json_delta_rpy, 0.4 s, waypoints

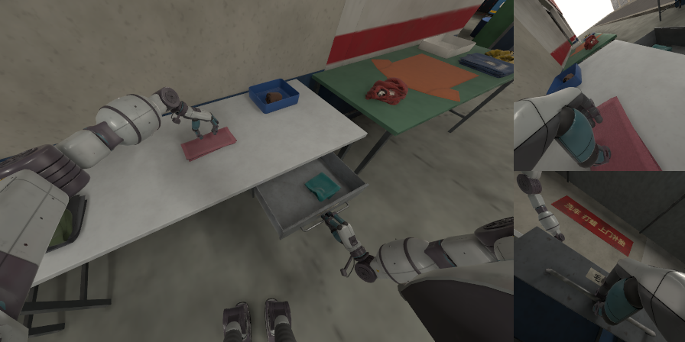R 417 -369 679, 85 34 -41, 38 15 91, 0, tips 22 51 152, 30 64 154, 6 62 153. L 861 183 869, 1 -1 -100, -44 90 -1, 51, tips 22 -22 153, 30 -94 154, 6 -94 155. Base. Head -6 54. Camera 156 -7 1487, 58 -6 -81, -10 -100 0

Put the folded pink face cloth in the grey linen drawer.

{"right": {"position": {"x": -0.7, "y": -0.9, "z": 1.2}, "rotation": {"roll": -0.2, "pitch": -0.1, "yaw": 0.0}, "thumb": {"thumb_x": 6.1, "thumb_y": 31.9, "thumb_z": -15.0}, "index": {"index_x": -1.6, "index_y": -22.9, "index_z": -10.7}, "middle": {"middle_x": 0.2, "middle_y": -4.9, "middle_z": -2.6}}, "left": {"position": {"x": -4.1, "y": -4.2, "z": -41.8}, "rotation": {"roll": 0.0, "pitch": 0.0, "yaw": -1.8}, "thumb": {"thumb_x": -0.1, "thumb_y": -0.1, "thumb_z": 0.0}, "index": {"index_x": 0.0, "index_y": 0.1, "index_z": 0.0}, "middle": {"middle_x": 0.0, "middle_y": 0.1, "middle_z": 0.0}}, "base": {"forward": 0.1, "left": 0.0, "turn_left": 0.0}, "head": {"pan": 0.1, "tilt": -0.1}}
